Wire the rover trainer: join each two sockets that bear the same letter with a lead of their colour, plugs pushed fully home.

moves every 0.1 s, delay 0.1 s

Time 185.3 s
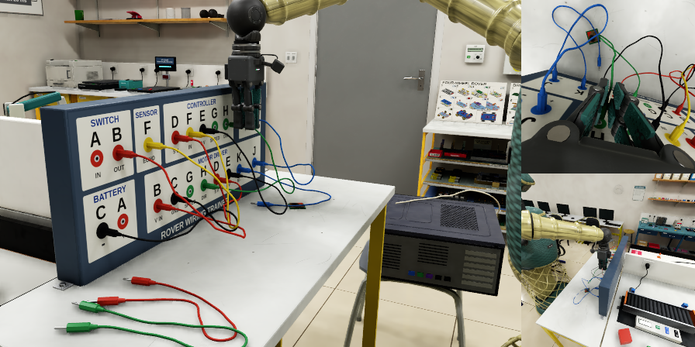C515 R496537530500600500455500410011e599448581

R495499502
R492499505
R488500507
R486500508e494506500
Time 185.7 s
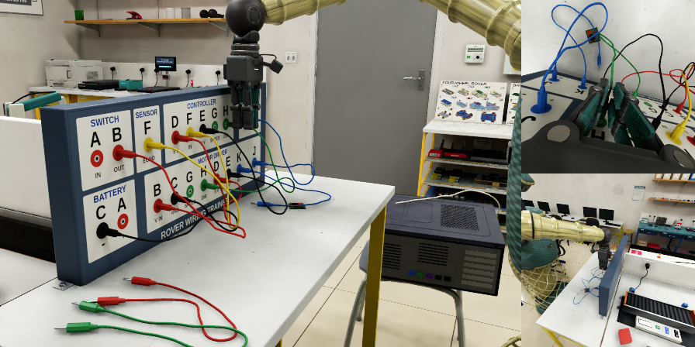C515 R494537531500600499456499410011e598449580

R484500509
R483501510
R486500509
R488500507
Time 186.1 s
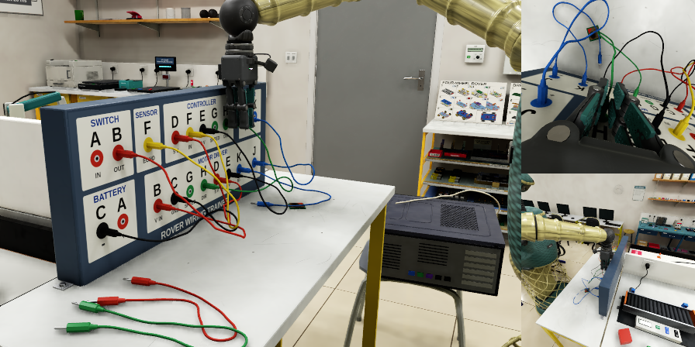C515 R492537532502600499456500410012e596451580

R491500505
R495500503
R499500501
R502500498501500503512
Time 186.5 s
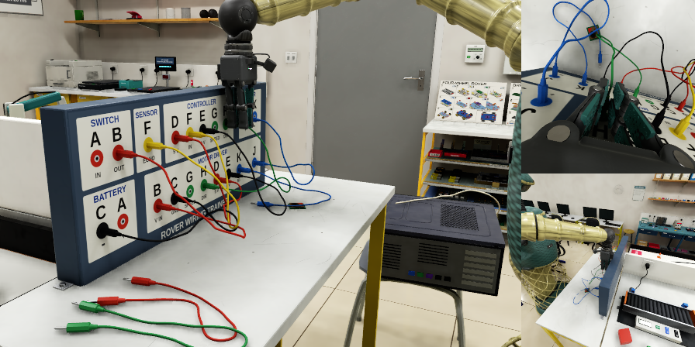C515 R492537532501600499456500410011e597450580

R502500498
hold
R501499499
hold
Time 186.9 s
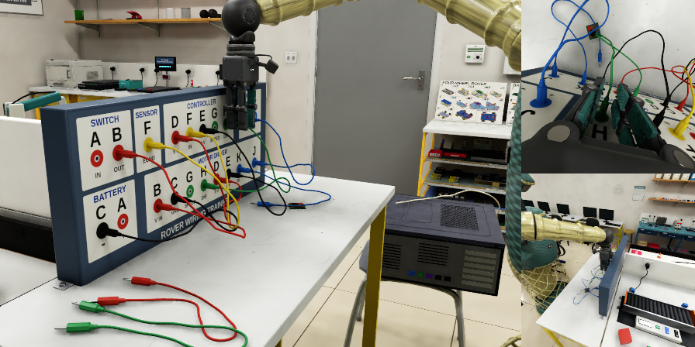C515 R492537532499600500456499410023e598449580

hold
R503494498
R509489495
R522484489e515492504
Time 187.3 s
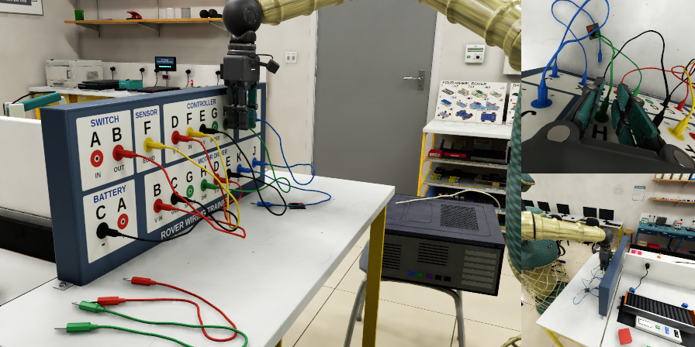C515 R493536531499600500456499410023e600447580

R534483483e522489506
R543485479e527487506
R549489476500500499500e529487506
R550491475e528488505
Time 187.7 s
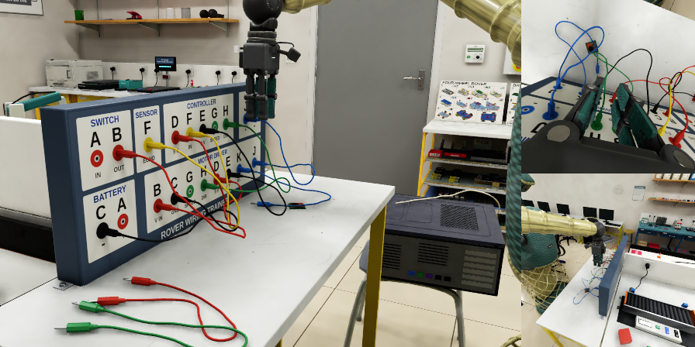C515 R509529524498600500456499410023e611442583

R551491474e528488505
R550492475e527490504
R549493476500501499500e525491503
R542495478499506497500e519492501
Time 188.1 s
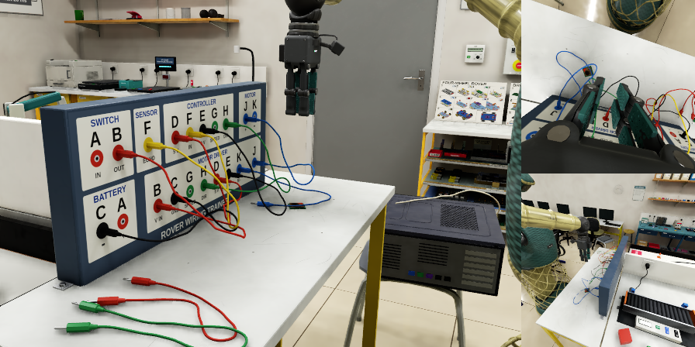C515 R531526513498600500456499410023e623437585

R532499483497512495500e512494500
R516505491495518493500e503499500
R501510499493524491500e495504501
R492513504492527491500e493509504
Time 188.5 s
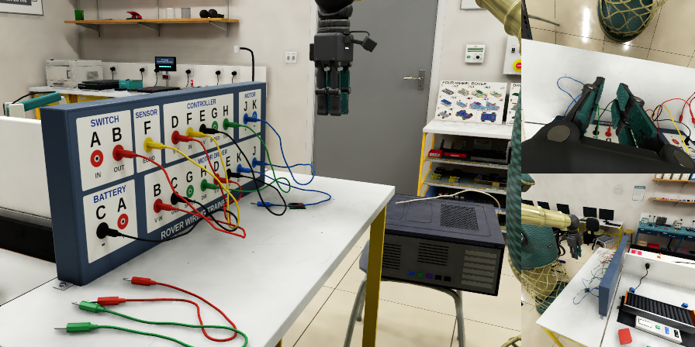C515 R542526507505600495438499422023e625436585

R487514507491528492500e495512506
R487514508491528493500e499514509
R488514509490528494500e503515511
R488514510490529496500e509516513
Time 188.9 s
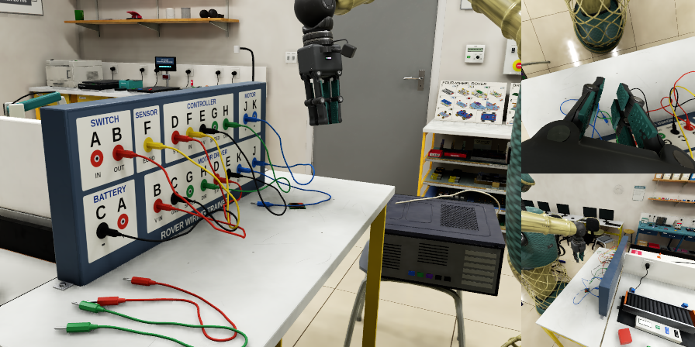C515 R537533510511597478411500455023e624442589

R489514510490528497500e513517515
R490514510489528498500e516518515
R490514510489528500500e520517515
R491515510489528501500e523517515
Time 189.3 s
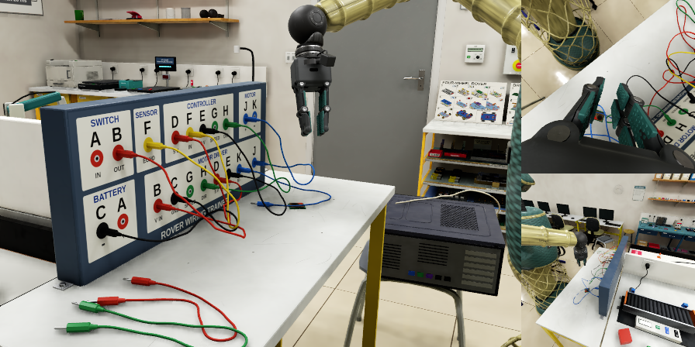C515 R532539515501591459400500496023e631450595

R492514510489528502500e524516513
R492515510489528504500e527514512
R492515510490529505500e527511510
R494514509491528505500
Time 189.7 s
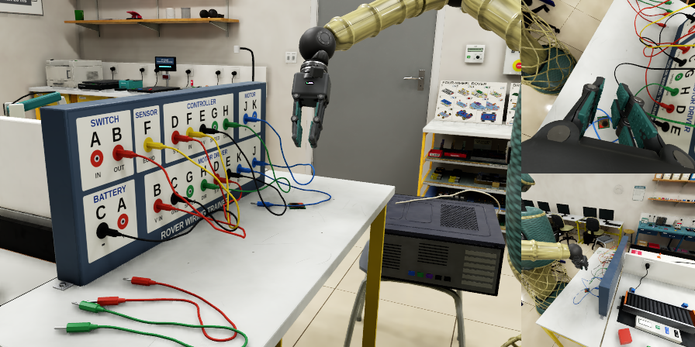C515 R528546519478583448407499538023e641456600

R494514509491528506500
R494514508492527508500
R495514505494525508500
R496513504495523507500
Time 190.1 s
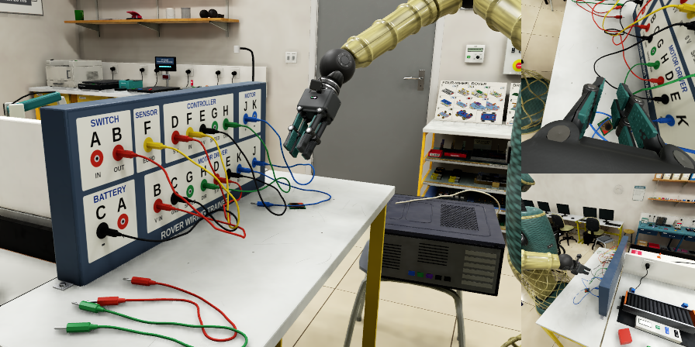C515 R525552523450573452430500572023e645449597

R496512504495522507500e466440457
R496511504497521508500e460451458
R496511506498521508500
R496511506498520507500
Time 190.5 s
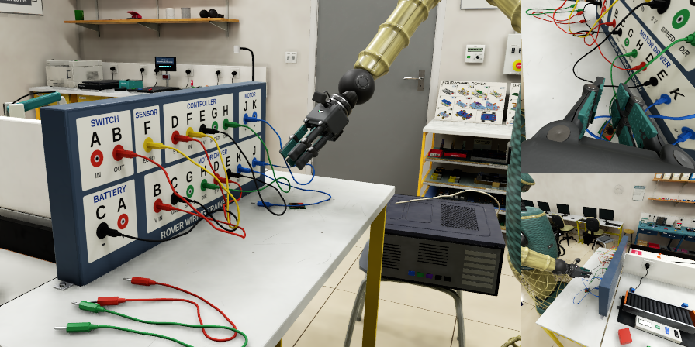C515 R523557525430563467457500590023e631430582

R496511503499519507500
R496511501500518507500
R496511501500518507514
R497512501500518508500e457510487
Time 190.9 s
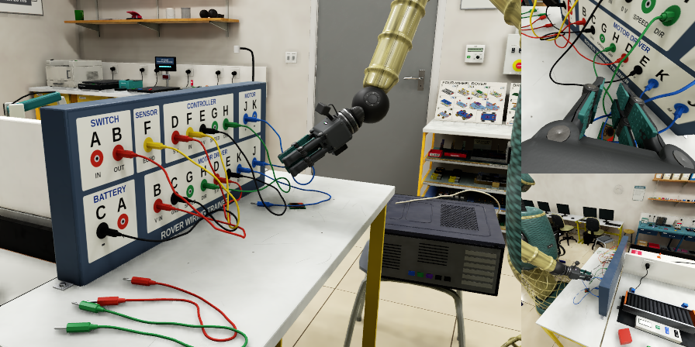C515 R522562528417554487484499599024e614428574

R496511501500518508500e456516489
R495511500500518507500e458520491
R495511500501518507500e458524491
R495512500502518508500e456529491
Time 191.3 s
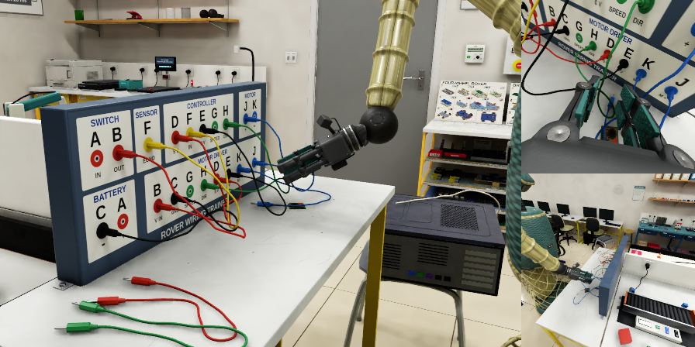C515 R520566529411544511512499599037e596436569

R495511500502518508500e458532491
R493512500502516507500
R491512500502514505500
R490512502502509503500
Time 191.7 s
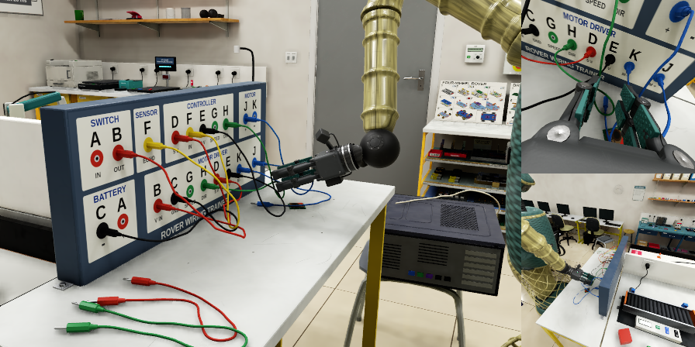C515 R517571530413534534536499593037e580448566

R489511503501504502500
R490509504
R492508503
R495505502500500500500
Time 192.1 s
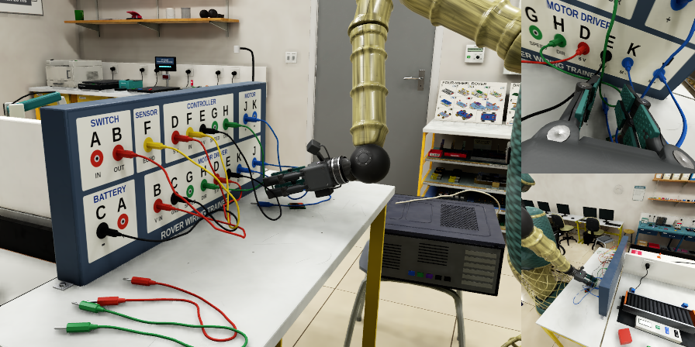C515 R513576532414532540542499591037e576454566

R497502501
R498500500
hold
hold
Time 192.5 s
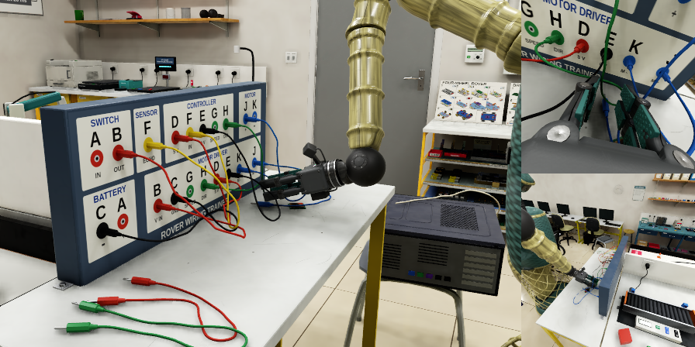C515 R512577532414532540542499591037e576455566

R500500500
R500501501500499500483e498499497
R498503503500498500500e500499500
R496505504500496500500e502501503
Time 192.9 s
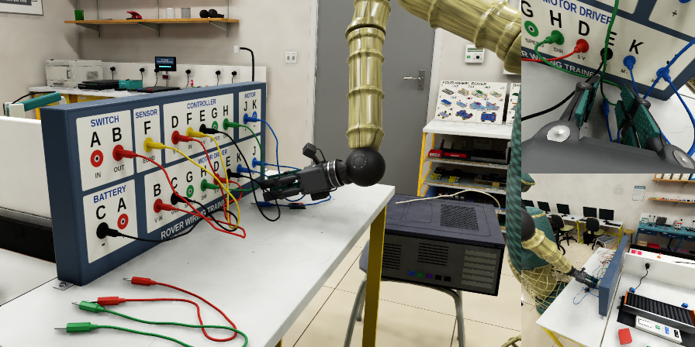C515 R512577532414532539541499591029e576454566

R495509507500493500500
R495511507500493500500
R497511504500495500500
R498508501
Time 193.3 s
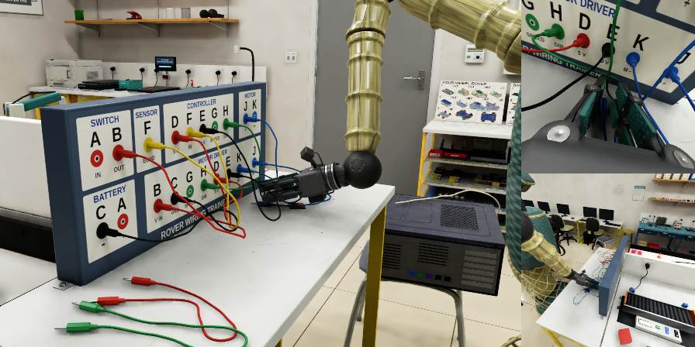C515 R509581535411532532533499594020e577457568

R499505500
R500502500
hold
R500500500500500500479
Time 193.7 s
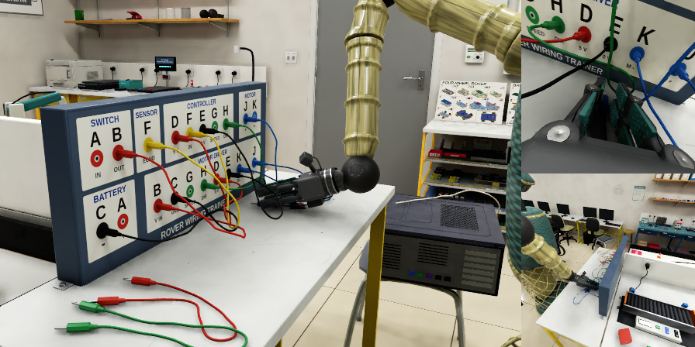C515 R509583535410532531532499595020e577458569

hold
hold
hold
R501499499
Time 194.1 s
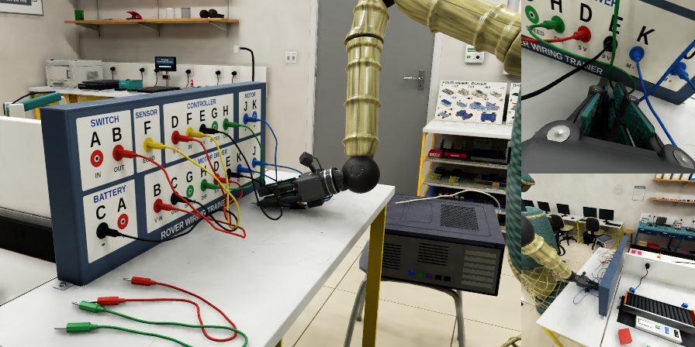C515 R509583535410532531532499595012e577458569

R506499497
R512498496
R516495495e502495499
R517492494500500499500
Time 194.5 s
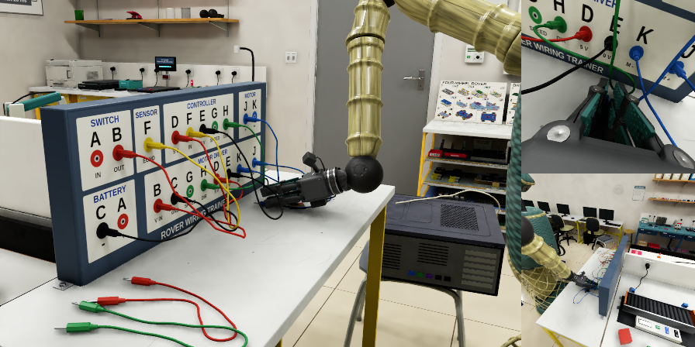C515 R513583534410532531532499595012e577457569

R517487492498502494500
R516483492497505490500
R516482491495506486500
R518483491493507484500e521454484
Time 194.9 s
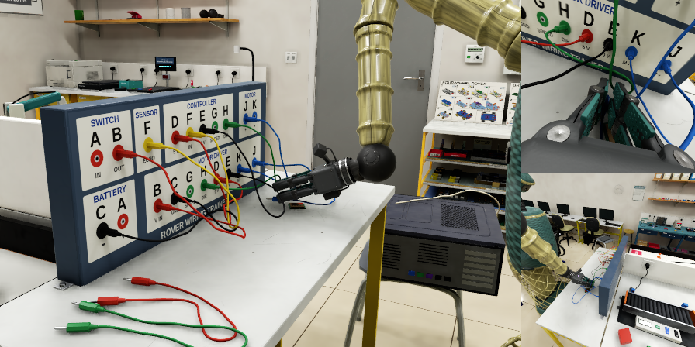C515 R520577531415542533536498593012e583446567

R520479495492506483500e530447482
R520473501492506482500e542443482
R520465510493504483500e564448498
R518458518493503484500e580458510
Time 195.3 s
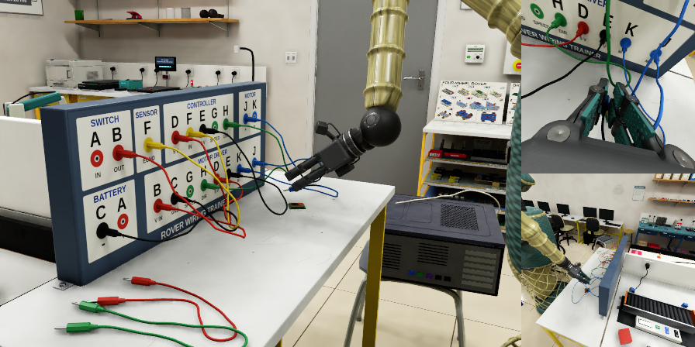C515 R528567530432565534544498590012e602423562

R514455524493501488500e579461502
R509455527495500493500e565458483
R501458527500500500500
R494462526505501507500
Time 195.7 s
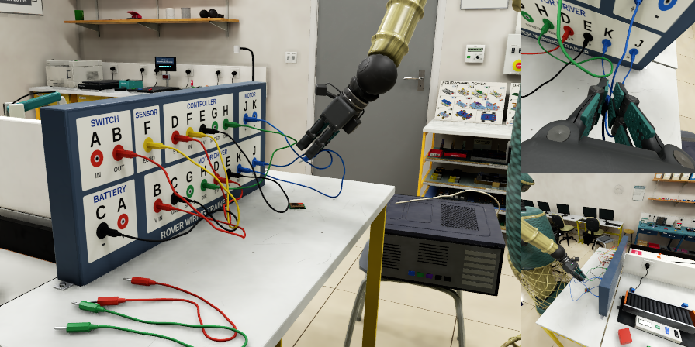C515 R534548541442576529544499590012e631408560

R490471526507501513500
R488479525508500517500
R486483521509499518500
R485484518510500518500
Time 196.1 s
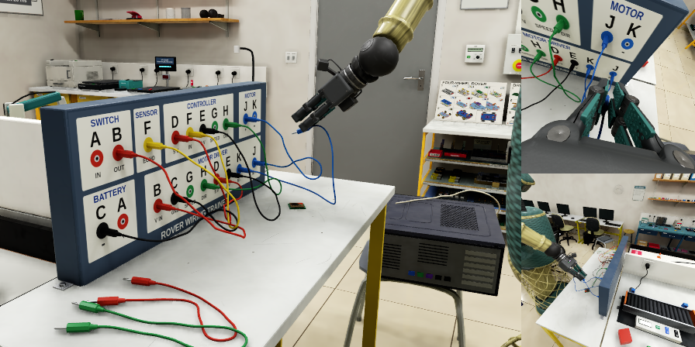C515 R530537551429560536545499589012e642416572

R484486516509500517500
R483491516507500515500e497527523
R480497515505500511500e489522516
R478502513504500507500e485518512
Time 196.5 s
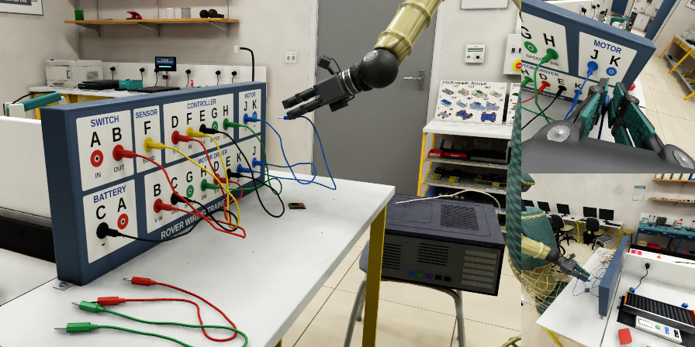C515 R523532558418539542545499589012e641427582

R479504510502500504500e485513508
R483503508501499503500e488511505
R489502505
R493502503501500501500
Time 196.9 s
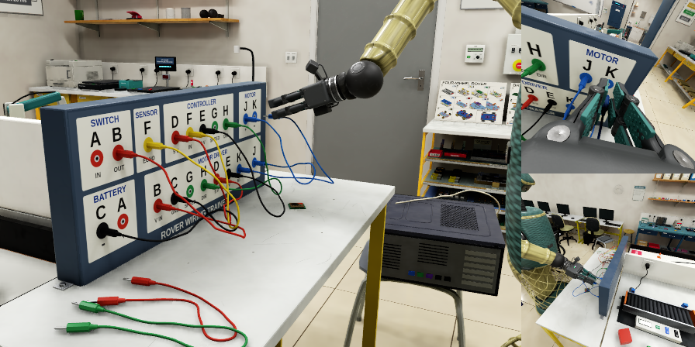C515 R514533563416533543545499589012e635431585

hold
hold
hold
R500499500
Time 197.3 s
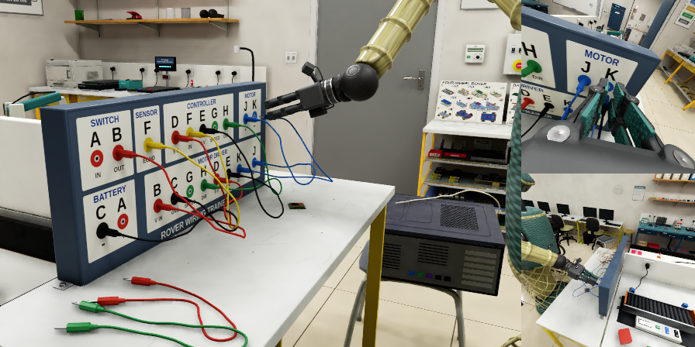C515 R513534563416532543545499589012e634432585

hold
hold
hold
R498500500
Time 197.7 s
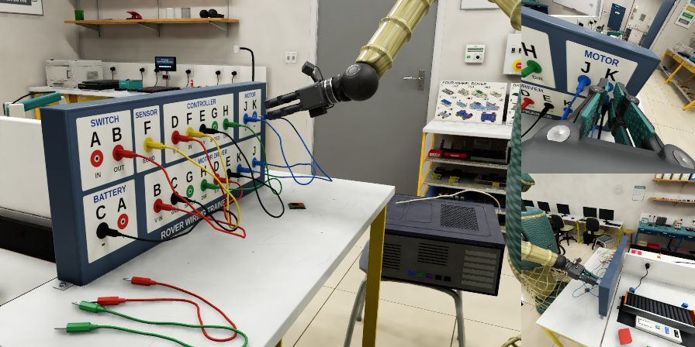C515 R513534563416532543545499589012e634432585

R495500501500499500500
R493500503
R492500504500499500500
R492500503
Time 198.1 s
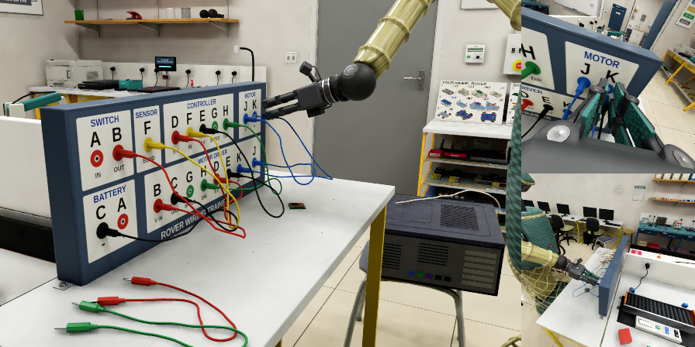C515 R511534565415532542544499590012e633433585

R494500502
hold
hold
R496499502
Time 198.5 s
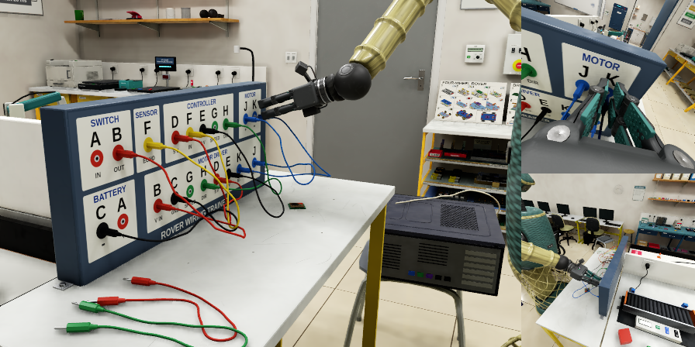C515 R509534565415532542544499590012e633433585

R493499504
R488500506
R485500508
R483501509e490502499
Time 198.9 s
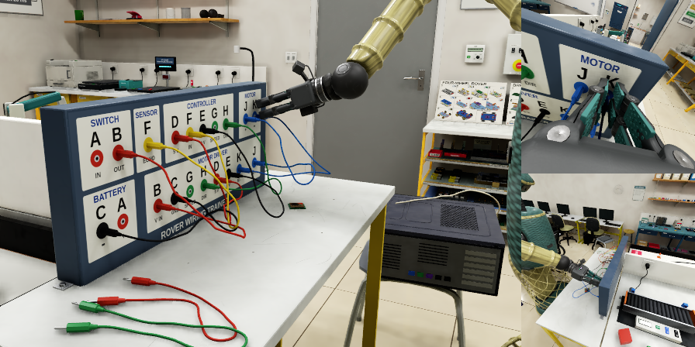C515 R507534566415533541544499590012e632433584

R481500511
R481500511
R483500509
R483500509
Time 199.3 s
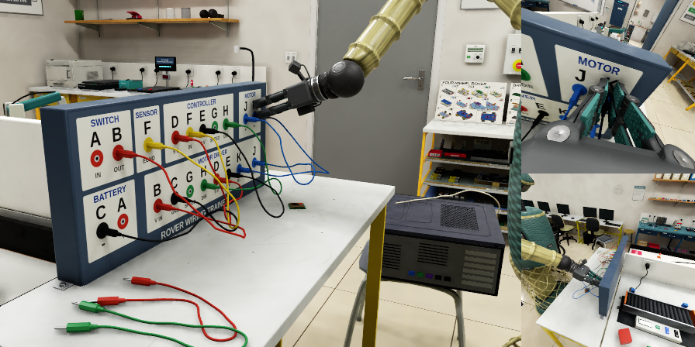C515 R506534567416535541544499590012e630432583

hold
R488500506
R493499503
R497499501
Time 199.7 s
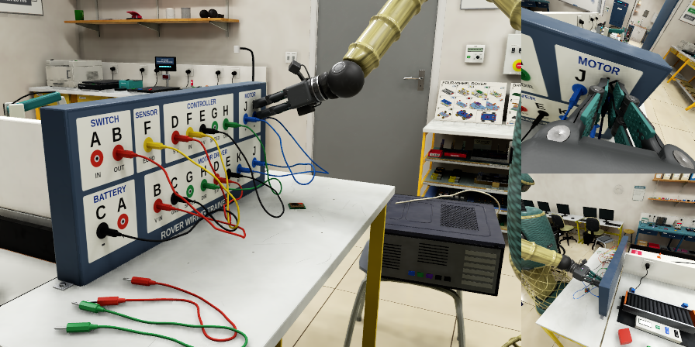C515 R506534567416534542544499590011e631432584

R500499499501500503512
R500499499
R500499499
hold
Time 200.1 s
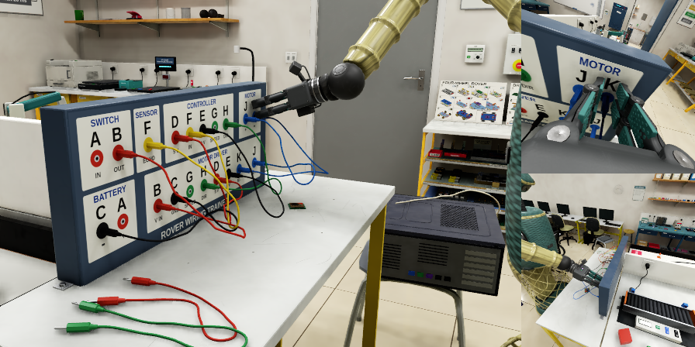C515 R506534567415532542544499590024e631433585

hold
hold
hold
hold
R506496496
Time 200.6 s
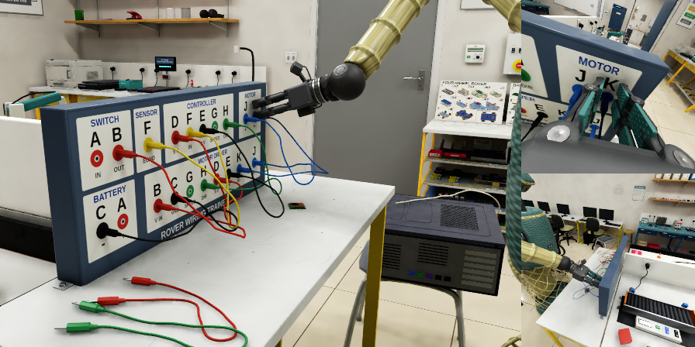C515 R506534567415532542544499590024e631434585

R513492492e511491496
R521486483500499500500e516486493
R524482473
R518480464500498499500
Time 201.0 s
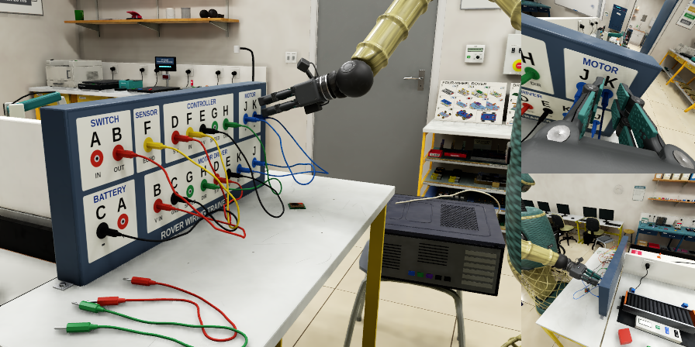C515 R513530562415532541543499590024e638428583

R509482457500496499500
R501486450500496500500e484480479
R496488445500496500500e473480475
R492491443500495500500e467482473
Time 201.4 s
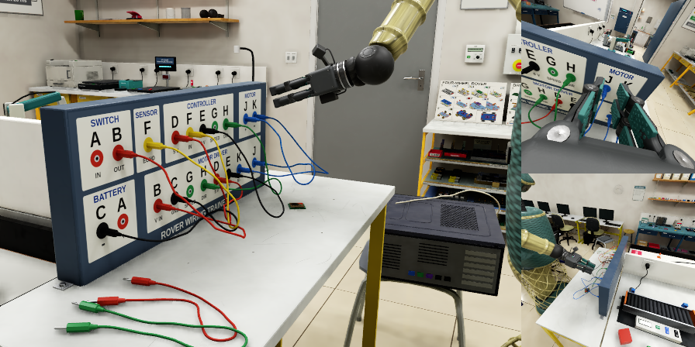C515 R516522542413532537539499592024e632420574

R491495443500495500500e464486473
R490500444500495500500e461490472
R489503445500494500500e459493471
R489504444500494500500e458494470
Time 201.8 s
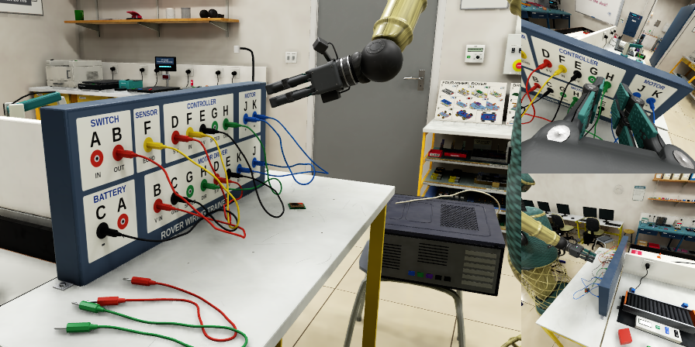C515 R512521518411532531532499595024e615415561

R489504444500495500500e458496468
R489505444500495500500e460498466
R488505444500494500500e462499465
R488504445500495500500e464500465
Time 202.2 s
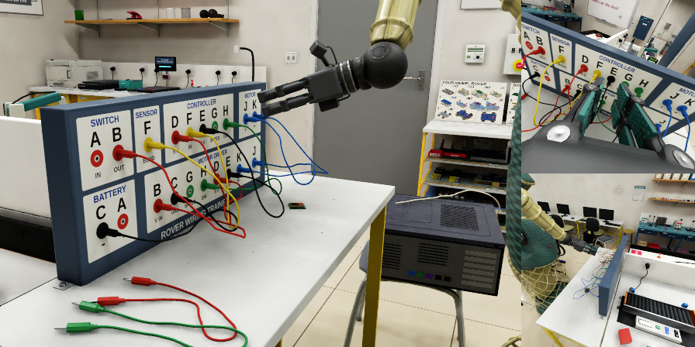C515 R508523494408532524525498597024e597413545

R489504445500495500500e465501464
R489505445500495500500e468503463
R489505444499494500500e470504463
R489505444499494500500e472505462
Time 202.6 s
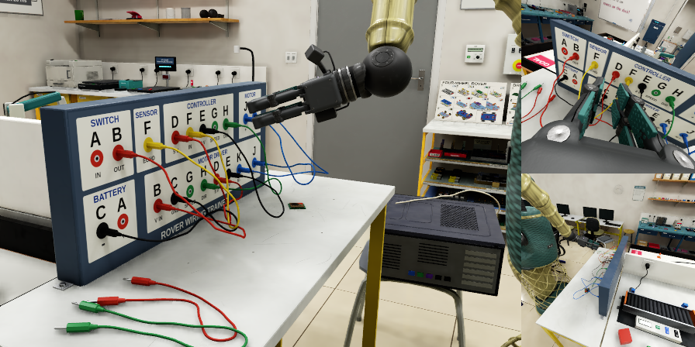C515 R503525470407533518518498598024e583414528

R488505445500495500500e472506462
R488510446500495500500e472511463
R487514447500494500500e471514463
R485519449500494500500e470519464
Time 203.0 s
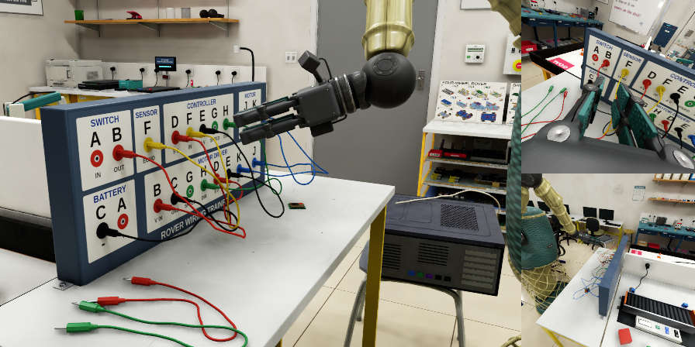C515 R497528446406533511511499599024e570419511

R484523452500494501514e469523465
R484529455500494501500e469527466
R483532459500495500500e470529467
R483534460500495500500e472532468
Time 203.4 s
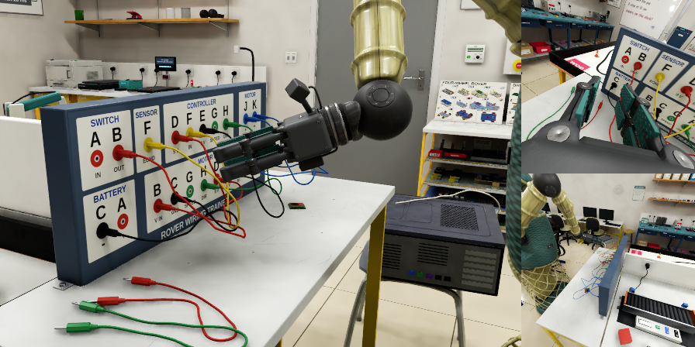C515 R490539425405532503503498600038e557430495

R483533462500495500500e475532470
R483530466500495501500e474538485
R483527471500496501500e473545499
R478526480499497500500e479538498
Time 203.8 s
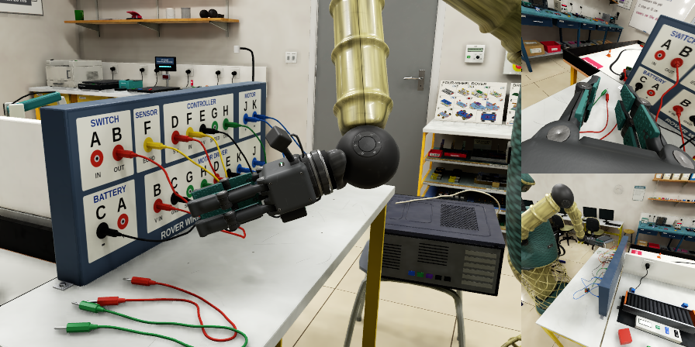C515 R483553409405532497496498600038e546446487

R471525487e482536501
R465524491e482542511
R460525496500499500500e482547516
R457525500e483554525
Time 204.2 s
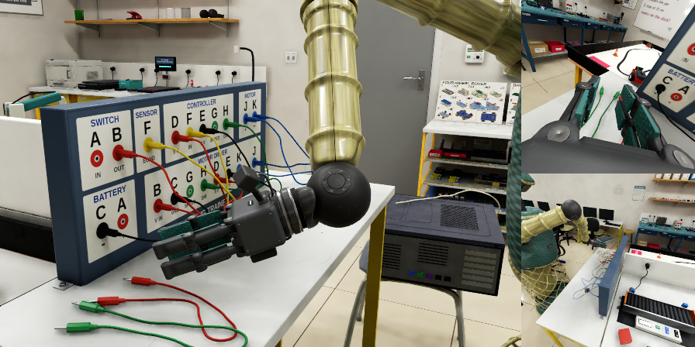C515 R470564402405532495495498600038e538464489

R459524500e484565532
R464522501e488563530
R470516502e493550521
R480511501e496537514
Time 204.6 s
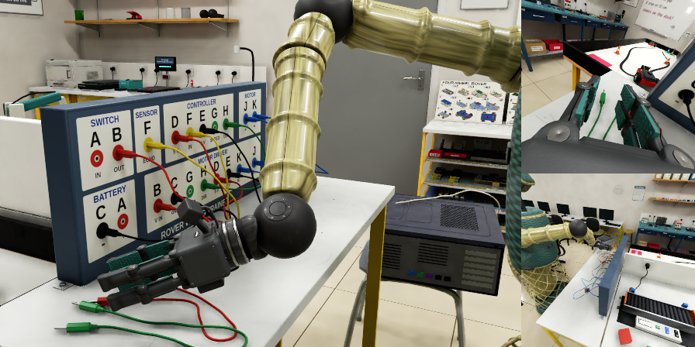C515 R453574402405532495494498600038e532489499

R489507502e498525510
R494503503e500512509
hold
hold
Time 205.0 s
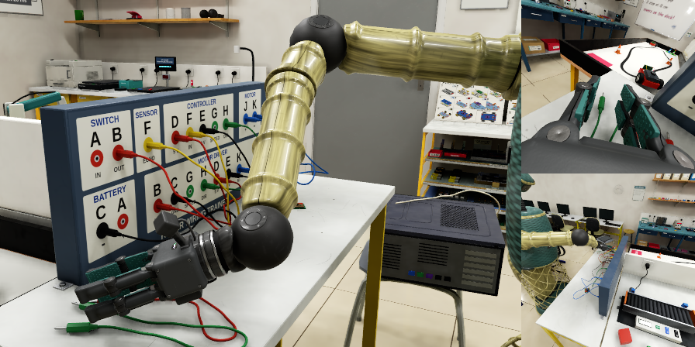C515 R448577402405532495494498600038e532495502

hold
hold
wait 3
R500500501
hold
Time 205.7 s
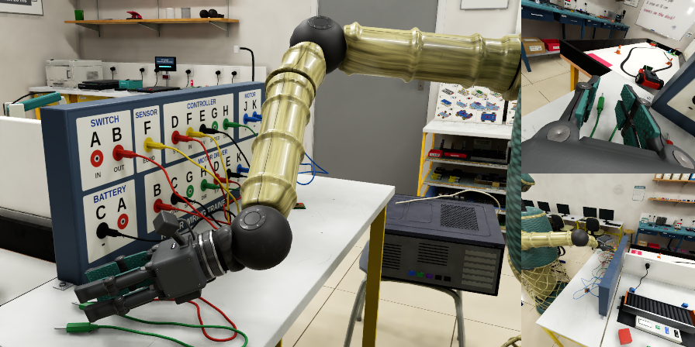C515 R448577402405532495494498600038e532495502

hold
R498502499500500500483
R495505498500499500500
R491509497
